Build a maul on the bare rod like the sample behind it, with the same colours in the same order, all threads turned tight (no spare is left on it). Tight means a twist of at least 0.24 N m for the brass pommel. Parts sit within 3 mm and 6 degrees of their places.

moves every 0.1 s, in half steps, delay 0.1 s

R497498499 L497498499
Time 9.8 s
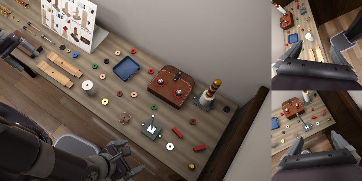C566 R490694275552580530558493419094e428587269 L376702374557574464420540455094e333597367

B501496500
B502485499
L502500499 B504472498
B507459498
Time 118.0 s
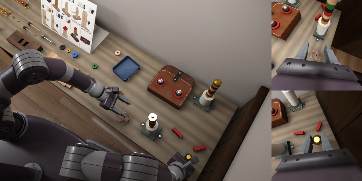C566 R548746282549572549571500429032e494639257 L480744332567569474464500407053e413642333

R445420552501468502500
R445418552502468499500
R443418553502466499500
R442420551503466501500
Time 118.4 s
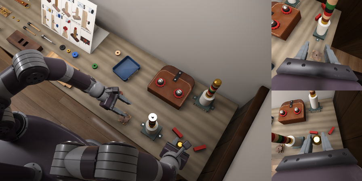C566 R536729293536573559585500448032e482626261 L480744332567569474464500407053e413642333

R444420550503468501500
R439424554503468501500
R435434559500468500500
R433458560500478500500
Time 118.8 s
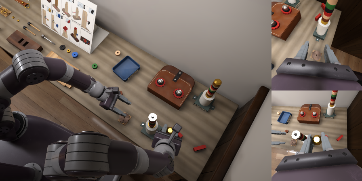C566 R524712304521572566595500469032e468617265 L480744332567569474464500407053e413642333

R436484558503488501500e467484511
R448500546
R463508530
R479506516
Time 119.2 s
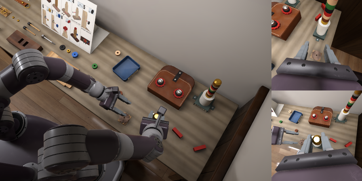C566 R511708315514572568598500479032e460613267 L480744332567569474464500407053e414642334

R491500504
R496498500
hold
hold
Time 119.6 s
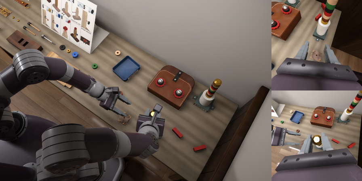C566 R509709318514572568598501480032e459613267 L480744332567569474464500407053e414642334

R496502502
R496506502
R496506502
R497504499e511498504
R497506499e513500505
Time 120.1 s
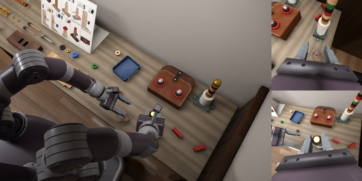C566 R509710318514572568598501480032e460614268 L480744332567569474464500407053e414642334

R497508499e511502504
R496506500e506504504
Re501502502
hold
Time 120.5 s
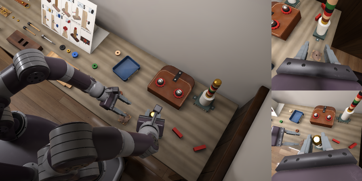C566 R509712318514572568598501480032e462614268 L480744332567569474464500407053e414642334

hold
R497502499
R497508499500500500515
hold
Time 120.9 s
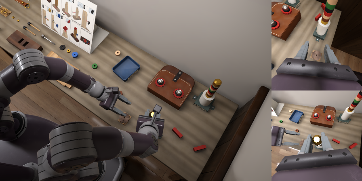C566 R509713318514572568598500480032e463614269 L480744332567569474464500407053e414642334

R497502499
hold
hold
hold
R497500497484502503500
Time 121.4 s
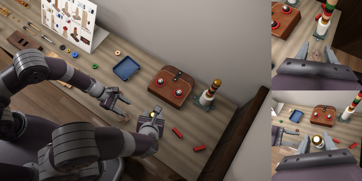C566 R509714318514572568598501480047e464615269 L480744332567569474464500407053e414642334

R497502497468504508500
R497502497467510509500
R498500496468516508500
R501498497470522507500
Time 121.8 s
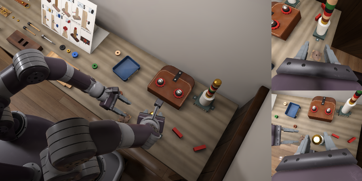C566 R509714317512584554597501476047e462612270 L480744332567569474464500407053e414642334

R499500498473524508500
R497500497474522510500
R496500495473520513500
R496498495471518513500
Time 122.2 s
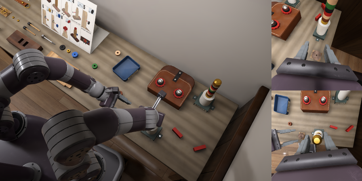C566 R509715317513594532592501461047e461610273 L480744332567569474464500407053e414642334

R495498494467516515500
R495500494468512517500
R495500494470502516500
R494498496480462509500
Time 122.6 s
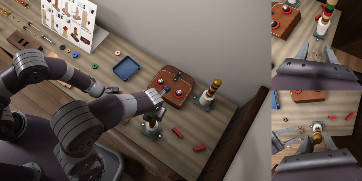C566 R509715316505600508587500451047e465611279 L480744332567569474464500407053e414642334

R495498498493422503500
R495498498500404500500
R497498497502400499500
R497498499500400500500
